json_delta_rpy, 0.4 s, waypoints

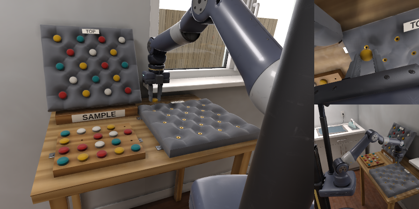R 611 263 68, 0 1 -100, 37 -93 -1, 28. Base. Camera -195 273 359, 93 -2 -37, -1 -100 5

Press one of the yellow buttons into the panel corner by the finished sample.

{"arm": {"position": {"x": -1.8, "y": 0.3, "z": -32.4}, "grip": 0.19}, "base": {"forward": 0.1, "left": -0.1, "turn_left": 0.0}}
